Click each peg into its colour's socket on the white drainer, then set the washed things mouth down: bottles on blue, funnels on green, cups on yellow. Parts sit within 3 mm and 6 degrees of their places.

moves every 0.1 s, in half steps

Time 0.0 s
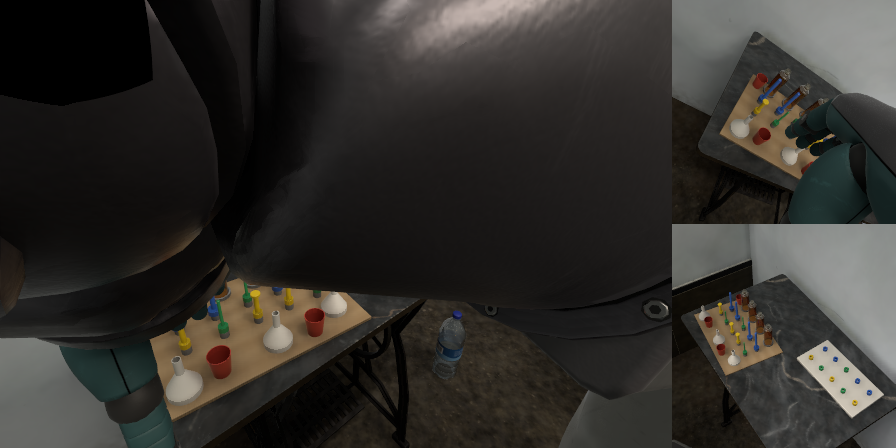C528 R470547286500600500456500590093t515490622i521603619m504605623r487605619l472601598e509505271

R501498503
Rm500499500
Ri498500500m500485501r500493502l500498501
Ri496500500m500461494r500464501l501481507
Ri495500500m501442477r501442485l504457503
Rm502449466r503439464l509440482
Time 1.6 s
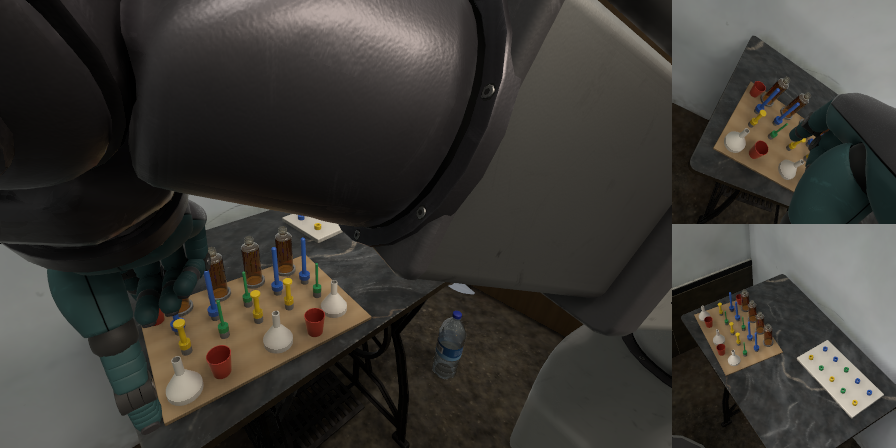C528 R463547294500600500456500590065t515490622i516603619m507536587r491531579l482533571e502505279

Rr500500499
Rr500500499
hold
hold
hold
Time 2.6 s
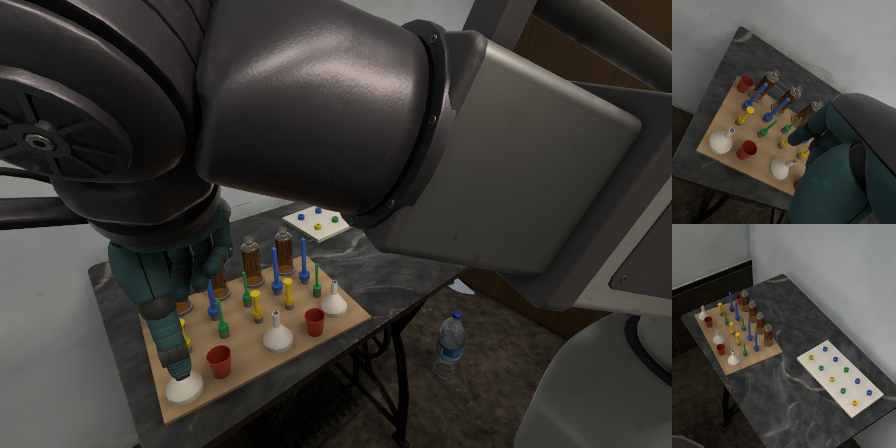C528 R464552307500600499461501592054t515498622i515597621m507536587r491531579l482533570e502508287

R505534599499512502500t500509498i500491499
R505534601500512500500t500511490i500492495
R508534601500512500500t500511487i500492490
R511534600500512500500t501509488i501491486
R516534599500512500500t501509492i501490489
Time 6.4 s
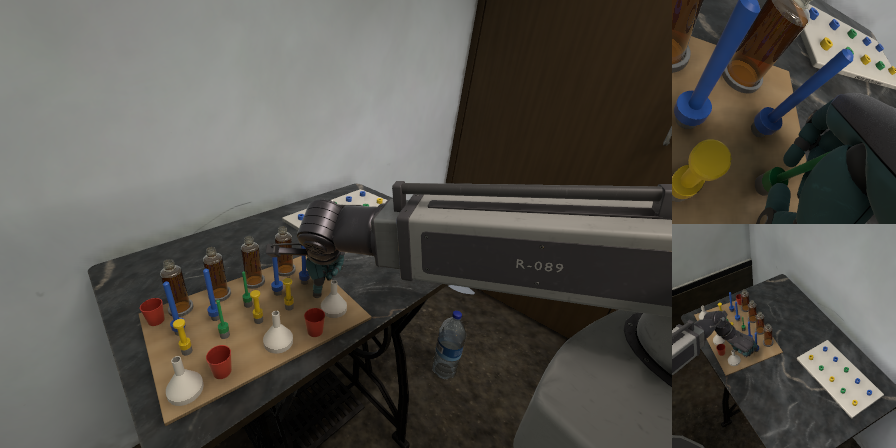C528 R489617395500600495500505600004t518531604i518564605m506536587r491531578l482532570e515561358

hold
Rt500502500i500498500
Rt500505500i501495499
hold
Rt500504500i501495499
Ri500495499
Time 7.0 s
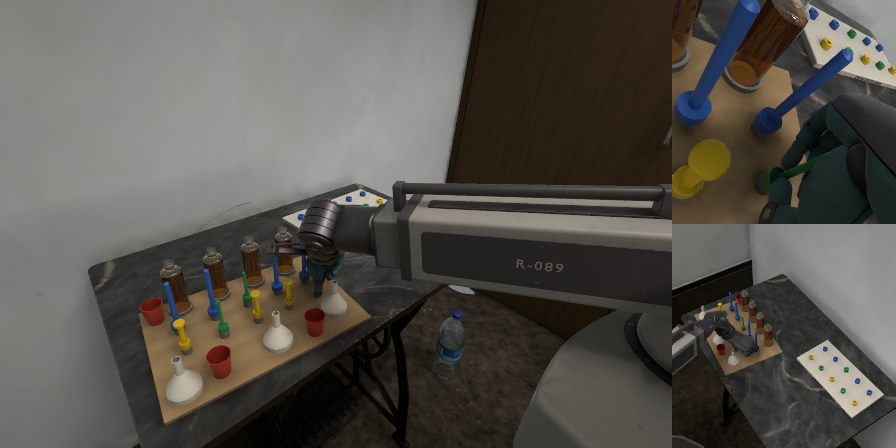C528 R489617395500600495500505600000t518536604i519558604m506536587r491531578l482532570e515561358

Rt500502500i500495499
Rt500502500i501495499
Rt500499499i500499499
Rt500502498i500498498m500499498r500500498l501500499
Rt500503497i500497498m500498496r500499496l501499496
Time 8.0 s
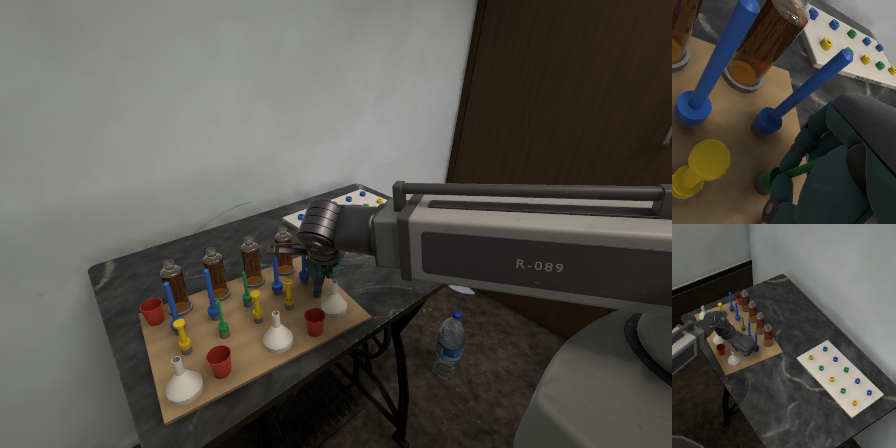C528 R489617395500600495500505600000t518538604i520554603m507532580r492529572l483531562e515561358

R501496503t500503498m500499496r500499496
R501478503
R502454501m500500497r500500496l500500499
R502430501
R502410504
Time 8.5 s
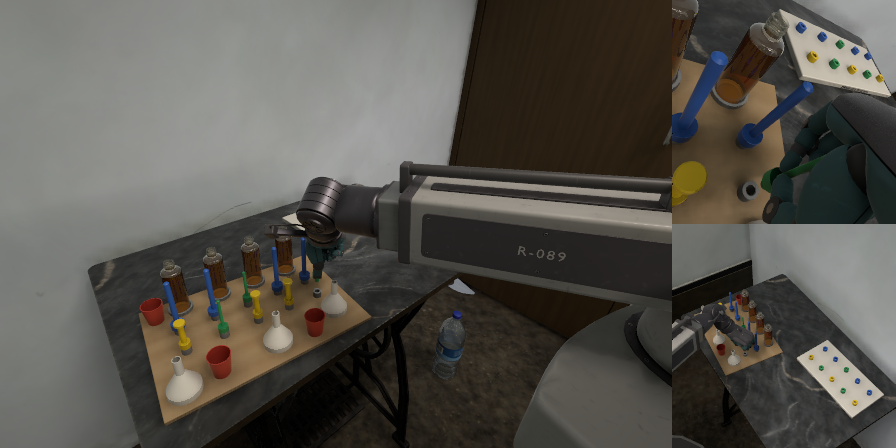C528 R489605395500600495500505600000t518538604i520554603m507532575r492529568l483531559e515554358

R502402516499498502500m500500498r500500497
R502406533500496500500
R507428562500490500500
R509456588500486500500
R511486603500484500500
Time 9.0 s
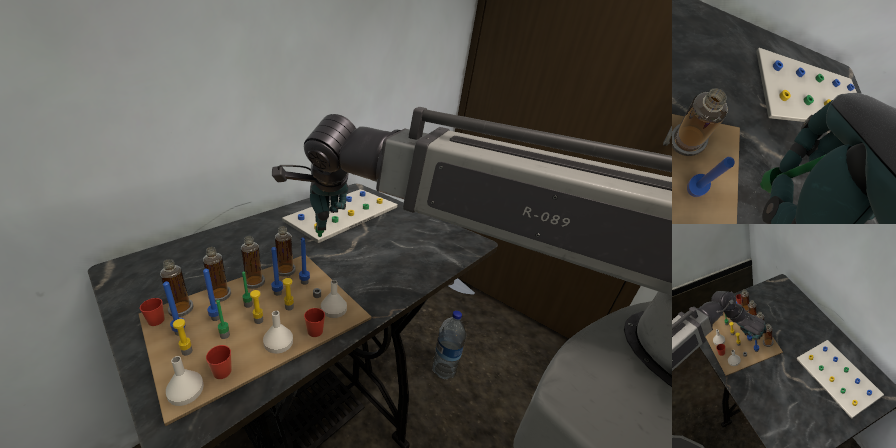C528 R491587409500600495492505600000t518538604i520554603m507532573r492529567l483531559e517537369

R511512608500484500500
R512524609500484500500
R512526609500484500500
R512526609502484501500
R513526607502484501500
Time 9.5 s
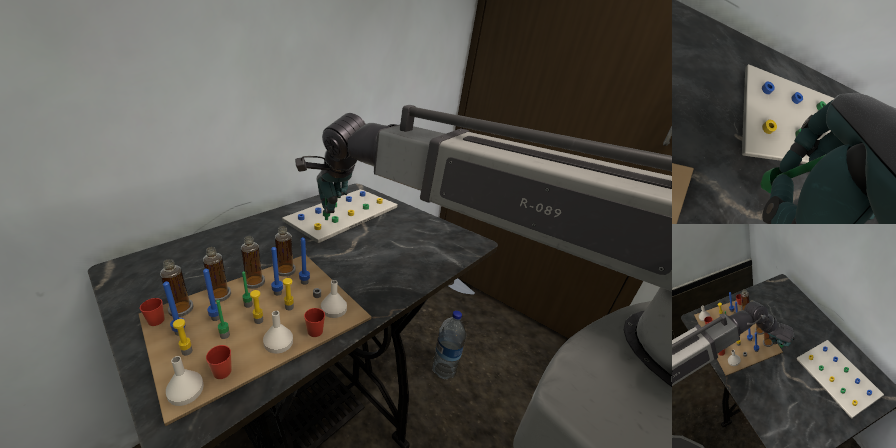C528 R494593438501600494477506597000t518538604i520554603m507532573r492529567l483531559e521541394

R513526607502482501500
R511526608502482501500
R511526608502484501500
R513528604502484501500
R512530591502486501500
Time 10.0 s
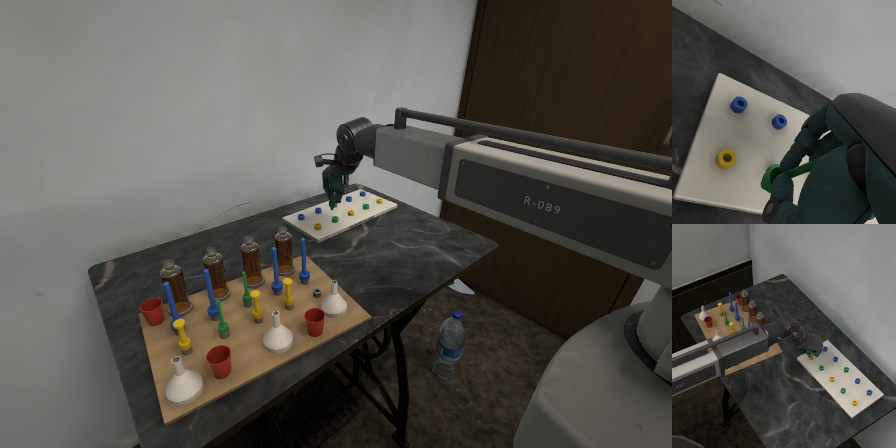C528 R497600466502600495462506592000t518538604i520554603m507532573r492529567l483531559e524546421

R509534573500490500500
R505538547501494498500
R503540524502496501500
R502524508502498501500
hold
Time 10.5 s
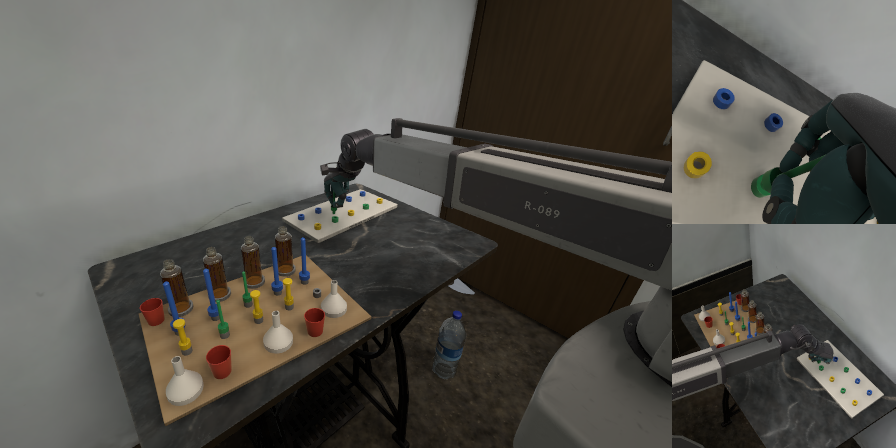C528 R498608474502600495458505590000t518538604i520554603m507532573r492529567l483531559e526554432

hold
hold
R502508508
R503516517
R504516519
R505512515
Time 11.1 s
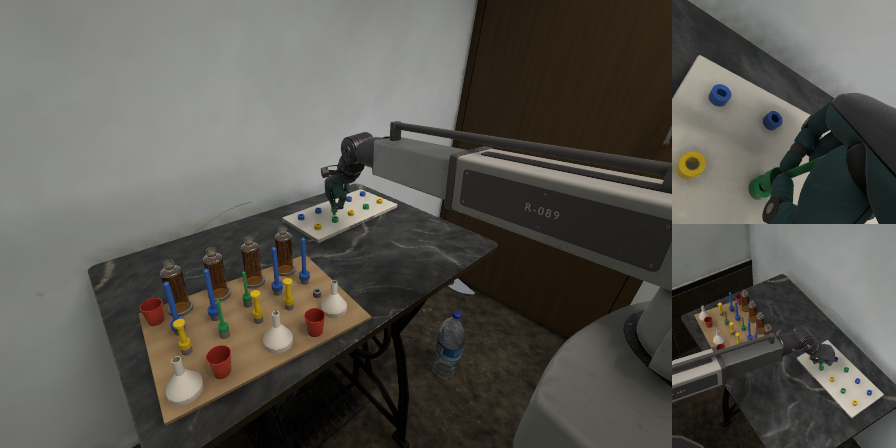C528 R499610477502600495458505591000t518538604i520554603m507532573r492529567l483531559e526556434

R503508509
R502504504
R502504501
R502506501
R502510501
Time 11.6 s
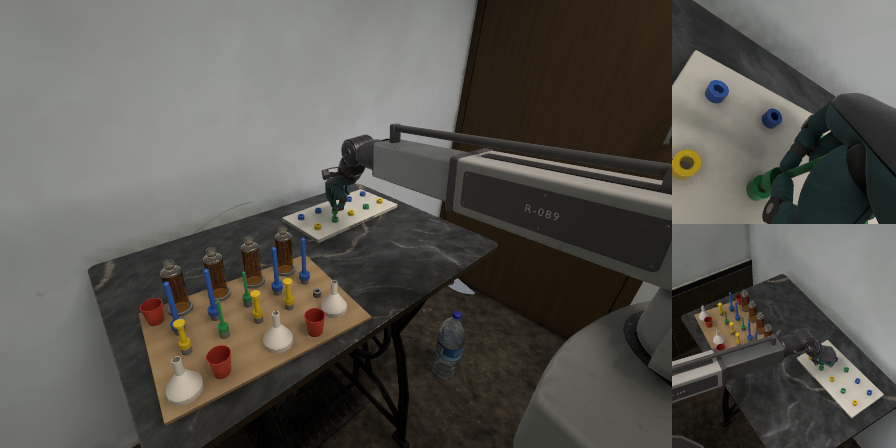C528 R499612478502600496458505591000t518538604i520554603m507532573r492529567l483531559e526558435

R502512501
R500514500
R500514500
hold
hold
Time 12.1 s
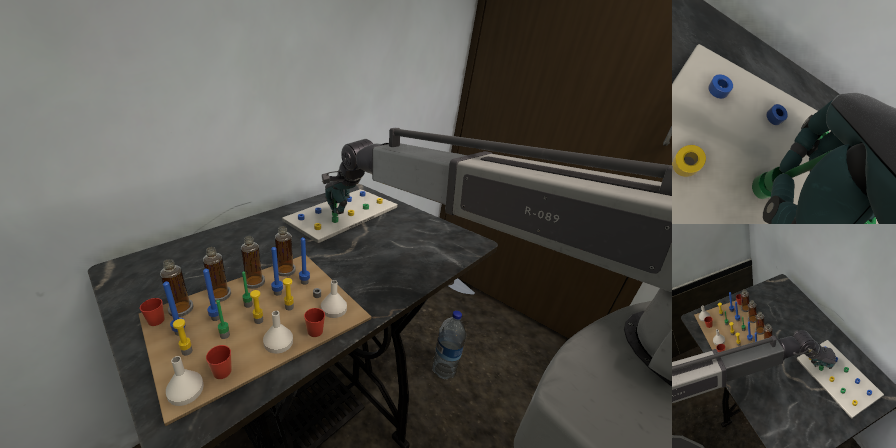C528 R499614478502600496458505591000t518539603i520554602m507532573r492529567l483531559e526560435

R501506503
hold
R502508501t501503499i500495498m500500499l501500500
R502514501t502504498i501494497m500500498r500500497
R502522501m500500498l501500499
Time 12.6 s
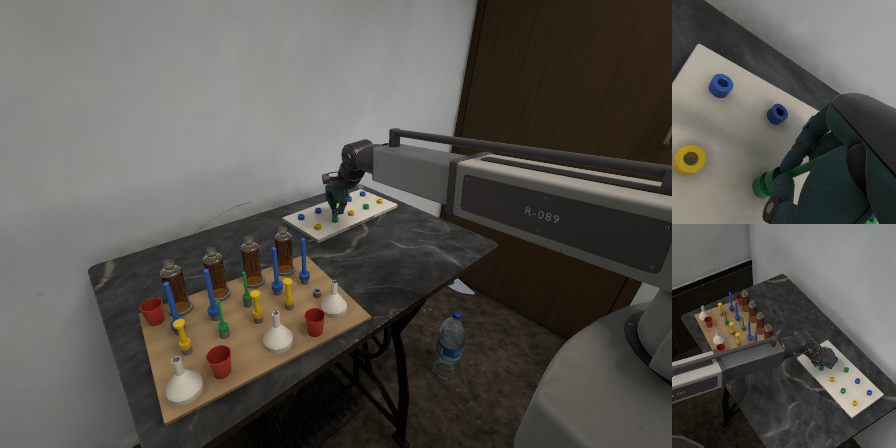C528 R499615478502600496458505591000t518539603i520554602m507532572r492529566l483531558e526560435

R501528503t501505498m500500498r500500497
R501530503
R501528503t500505499
Rt500504499i500496498
R499512502t500501500i500499500r500500499
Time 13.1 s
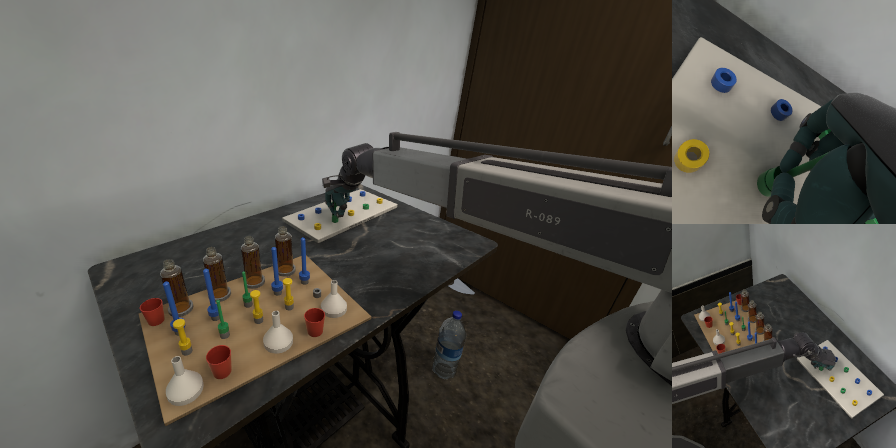C528 R499617478502600496458505591000t518539602i521554601m507532571r492529565l483531557e526562435

R499504502t500499500i500500501r500500501
R501498503i500500501r500500501
R501494503t500498500i500501500r499500500
R502492501i500501500r500500499
R502494501t501497501i500503500
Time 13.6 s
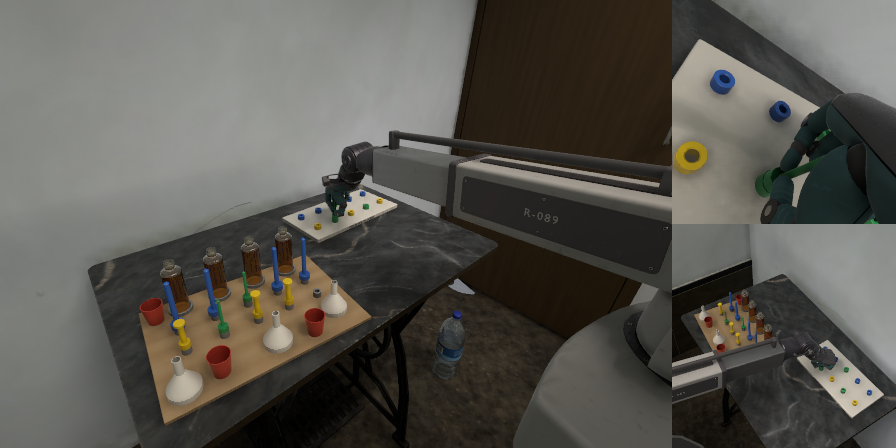C528 R499616478502600496458505591000t518537603i520556602m507532571r492528566l484531557e526561435

Rt500493501i499509502m500501505r500500503l500500502
Rt500493502m500502510l499500505
Rt499496500i498506502m500502511r499502506l499501510
Rt499500500m500503510r499502506
R502498501i499500501r499502506l500501505
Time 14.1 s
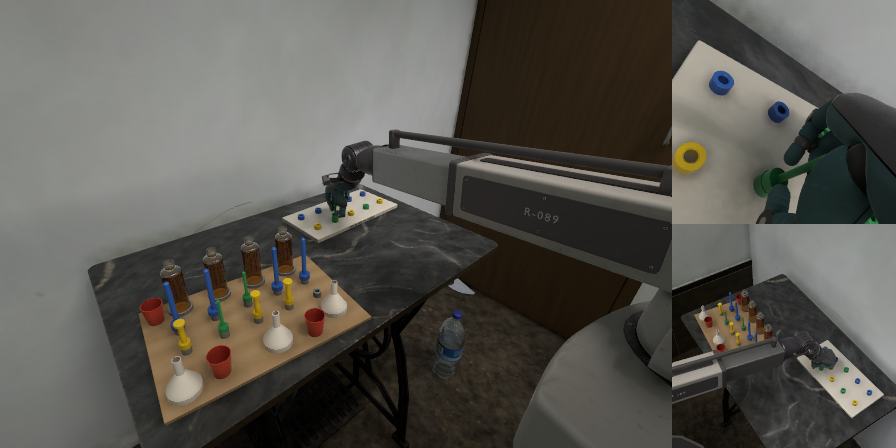C528 R499616478502600496458505591005t518530604i519565604m507534582r492530573l482531565e526561435

R502488501l500501504
R503472502m499501502r500501503
R502444501
R501422496t500498500i499502500l500501502
R494424472499504502500t500495500i499505500m500500501
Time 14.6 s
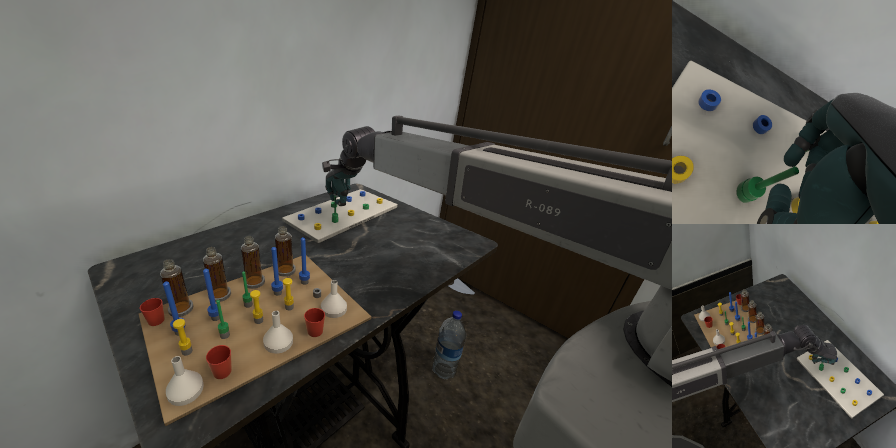C528 R499604478502600496458505591005t517530604i518565605m506536586r492531578l482532569e526551435

R487438446498506503500
R481462420498508503500
R478480406499510502500
R477490404499512502500
R477492404498512503500
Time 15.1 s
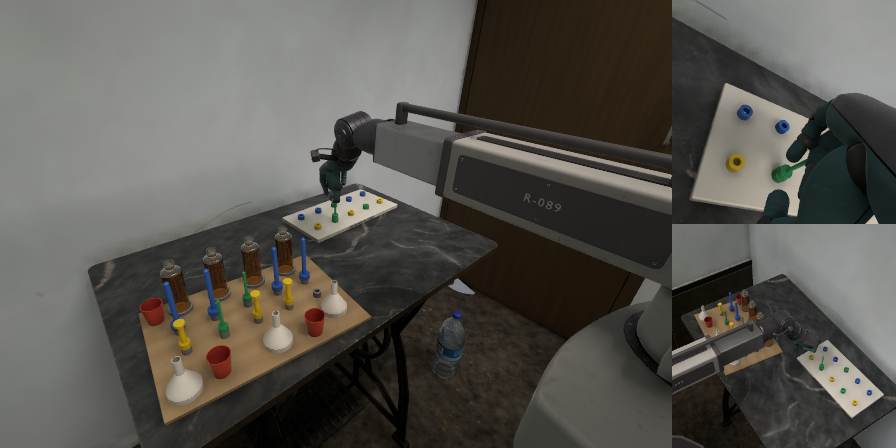C528 R494594456500600495466505594012t517526604i517569605m506536587r492532578l482532570e523543414

R475492403498510503500
R477490401498510503500
R477490404498510503500
R477490404498510503500
R477492404498510503500
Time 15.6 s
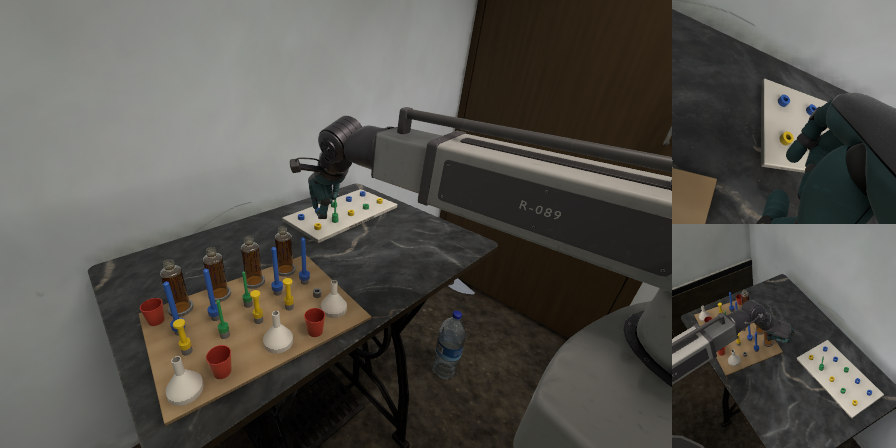C528 R487592430496600495475504597012t517526604i517569605m506536587r492532578l482532570e519541389

R477492404498512503500
R477492404498512503500
R477496404498510503500
R478508406498510503500
R477522411498510503500
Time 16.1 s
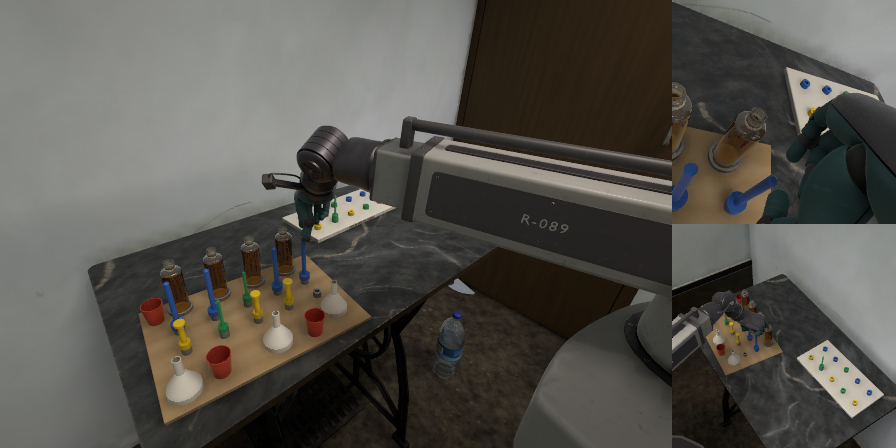C528 R480591403492600495485504599012t517526604i517569605m506536587r492532578l482532570e514541366

R480542422496508502500
R484556437497506501500
R489556455499504502500
R492544468499504502500
R495524485
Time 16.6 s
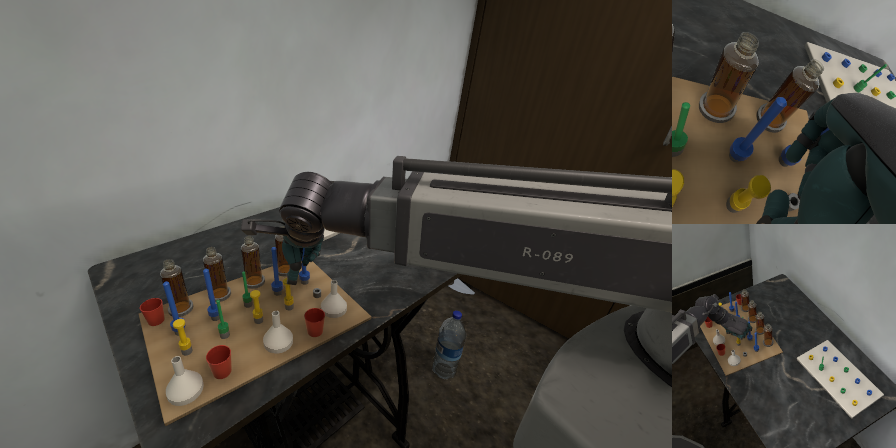C528 R476603387490599495491504600012t517526604i517569605m506536587r492532578l482532570e511551352

R498508496
hold
hold
R502524501
R503548499t500501500i500499500
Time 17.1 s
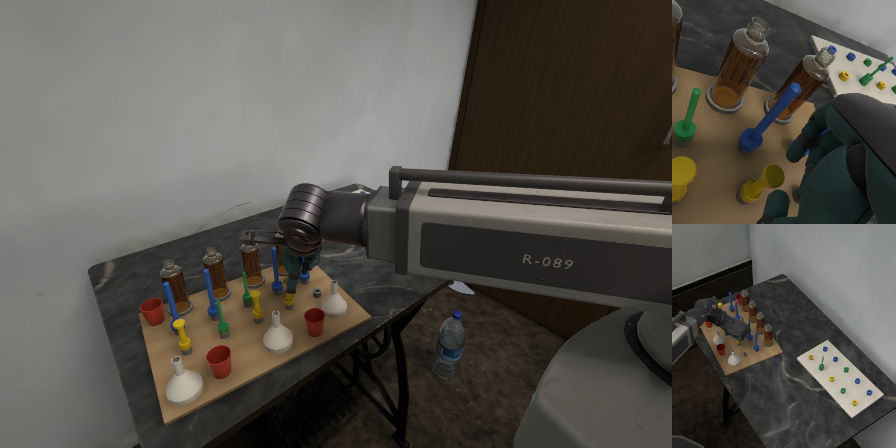C528 R476608386490599494492505600012t517526604i517569605m506536587r492532578l482532570e510553352

R501550498t500505501i500495500
R500542500t500505500
R494532501t500501500i500499500
R492524502t501503499i501497499m500499498r500499498l501499499
R493514503t501500500i500499500m500501500r499500500l500500501
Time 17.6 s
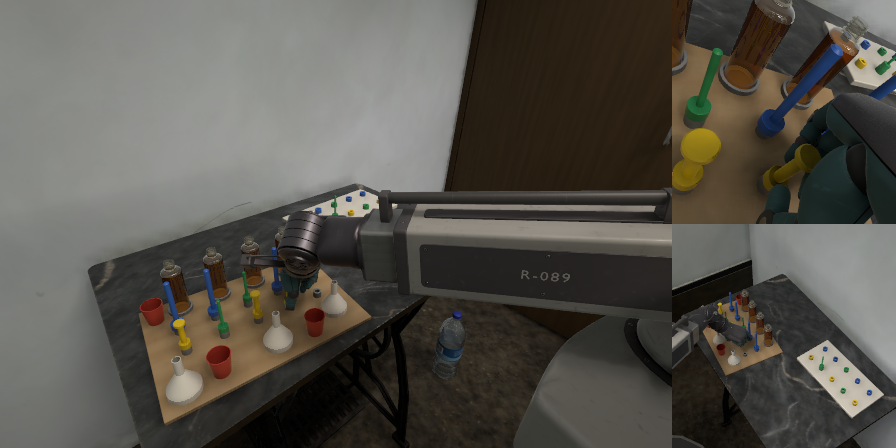C528 R475618385490599494492505600005t518531604i518565605m506536586r492531577l482532569e509562351

Rt500499500i500498500m500501500
Rt500502499i501496498m500500499r500500498l501500499
Rt499502500i500497499m500500501r501500500l501500501
Rt500504500i501495499m500500501
Rt500504501i500496500r500500501
Ri501496500
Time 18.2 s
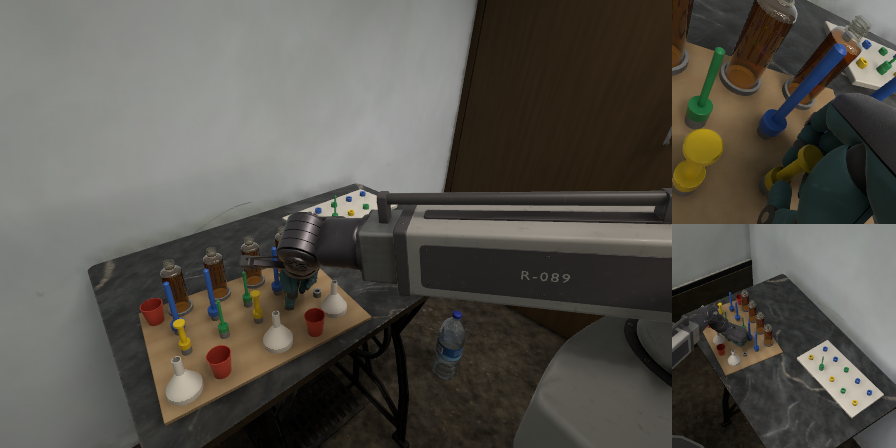C528 R475618385490599494492505600000t518534604i519559604m506536587r492532578l482532570e509562351

Rt500503500i501496499
Rt500501500i500499500
Rt500501498i500498498m500499499r500499498l500500499
Rt500503497i500496497m500498496r500499496l501499497
Rl502499496
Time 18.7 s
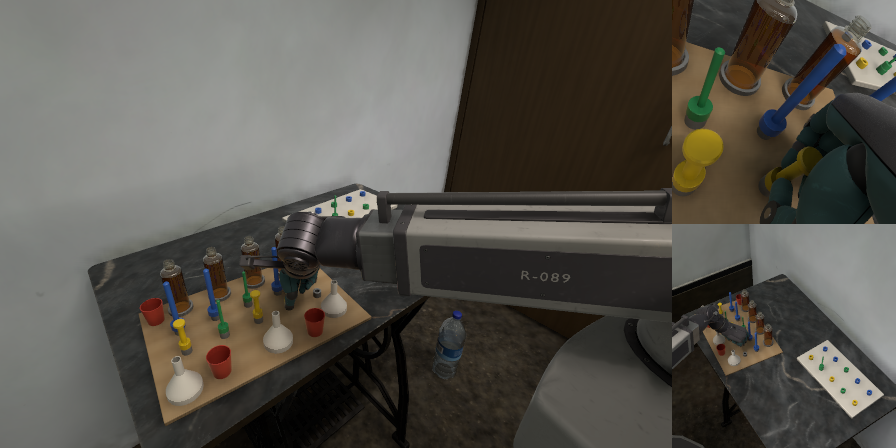C528 R475618385490599494492505600000t518536603i519557603m506535585r492531577l482532569e509562351

Rt501504499i501495498m500498496r500499496l502500496
Rm500498496r500499496l502500496
Rm500498496r500499496l501499496
Rt500503498i501495497m500499496r500499496l501499496
R502486501m500499496r500499496l501499496
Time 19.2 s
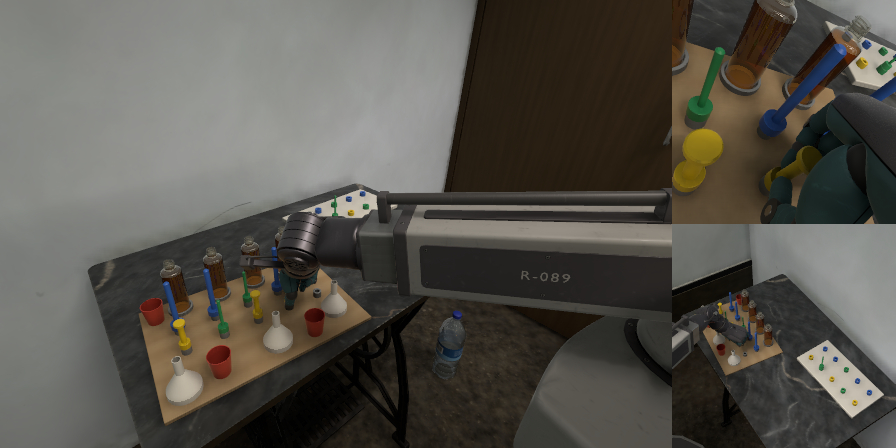C528 R475618385490599494492505600000t518537604i519557604m506533579r492529572l484530562e509562351

R502464501m500499496r500499496
R501440503m500499496r500499496l500500498
R501418506m500499496r500499496
R503410521500494500500
R507412548498484499500m500500497r500500496l500501499
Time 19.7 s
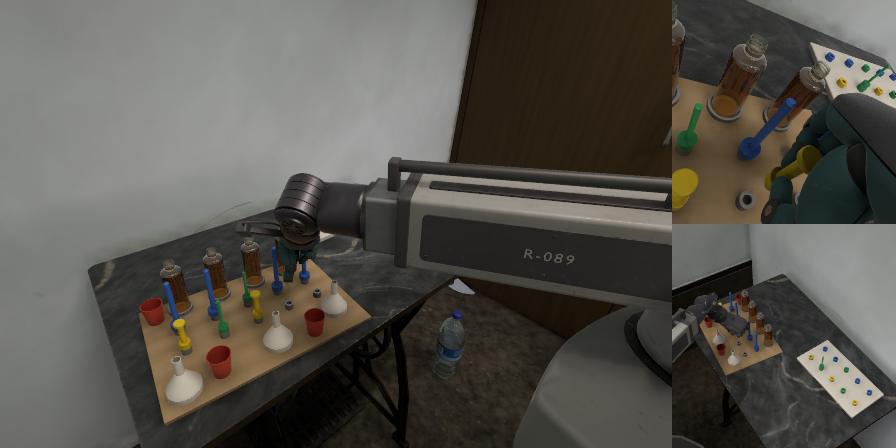C528 R475600387490599494490505599000t518537604i519557604m507531573r492528567l483530559e510548353

R510422571498478499500
R511430586499476502500
R512450594501472503500m500501498r500501498l501501500
R515478601502470501500
R515504605500468500500
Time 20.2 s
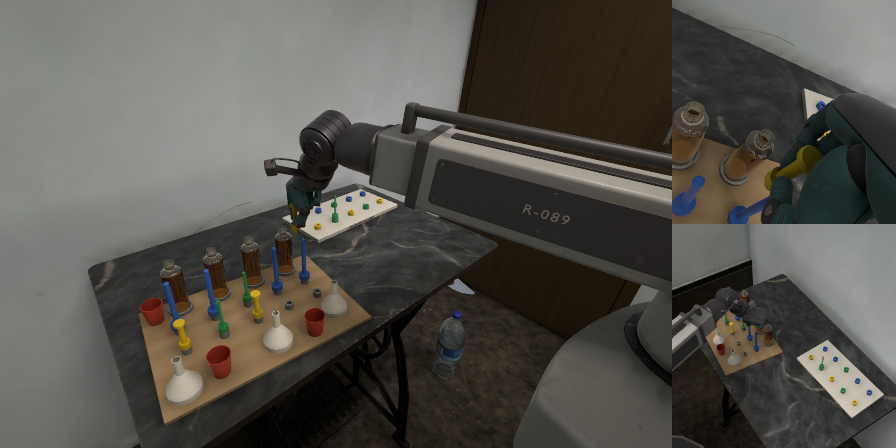C528 R478585409492599491466505594000t518537604i519557604m507532570r492529565l483531557e516536374

R515524605500468500500
R514536603502468501500
R514540603502468501500
R516540604502470501500
R515540605500470500500
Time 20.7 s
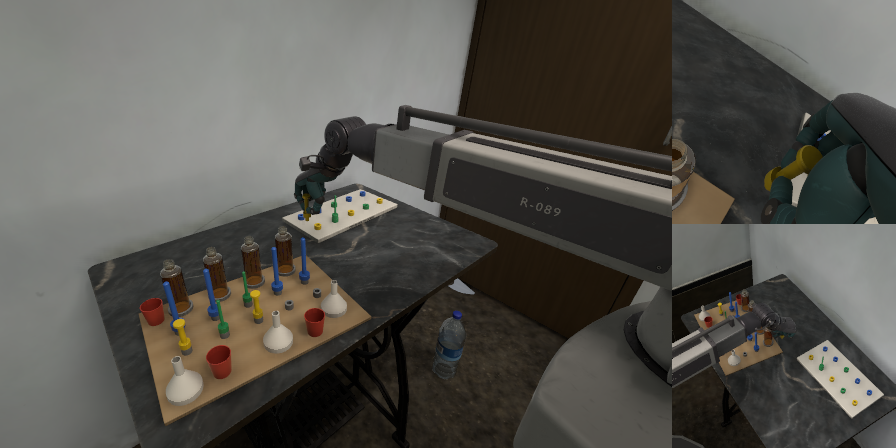C528 R482594437495599489440505580000t518537604i519557604m507532570r492529565l483531557e521543403

R515538605500468500500
R514538603502468501500
R515540594502472501500
R512542580500476500500
R509544556500482500500
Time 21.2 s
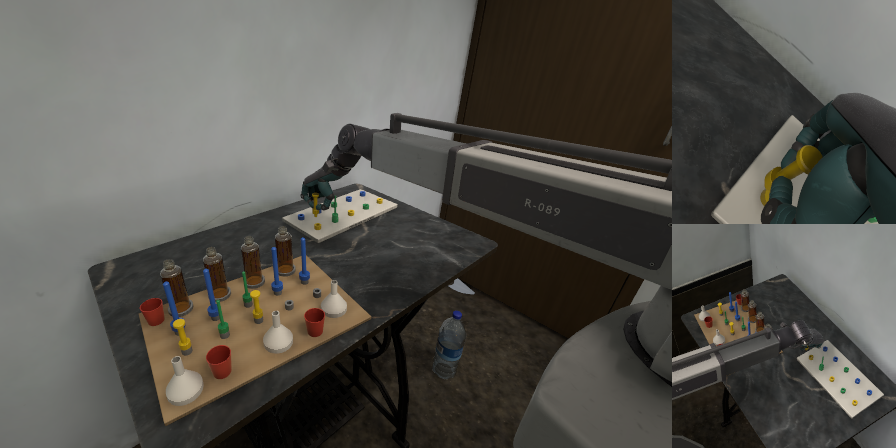C528 R486605462498599488421506561000t518537604i519557604m507532570r492529565l483531557e525552433

R504542531502490501500
R503532514
R502514504
hold
hold
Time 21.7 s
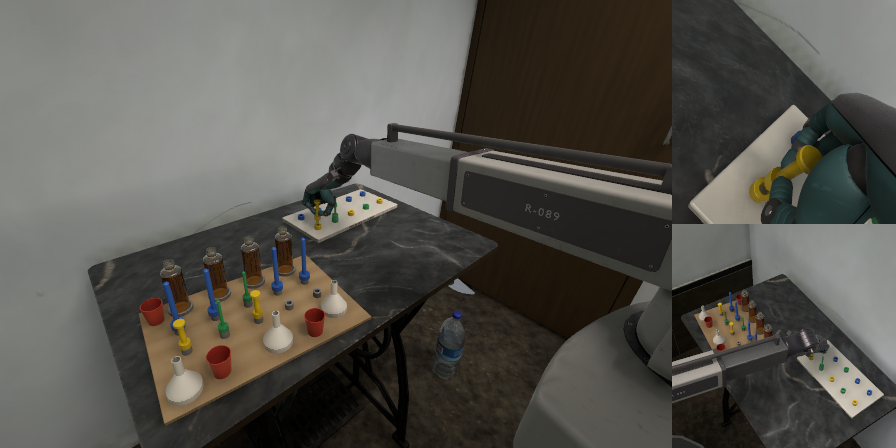C528 R486611467498599489418505557000t518537604i519557604m507532570r492529565l483531557e525558438

hold
R502500501498500499500
R503502499496500499500
R503504499496500499500
R500506500
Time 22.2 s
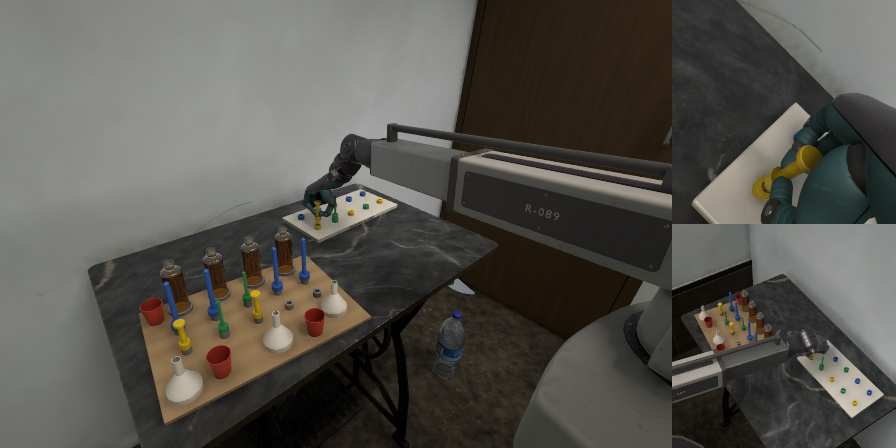C528 R486612466499599486418507557000t518537604i519557604m507532570r492529565l483531557e525558439

R500510500
R500512500
R502510501
R502510501
hold
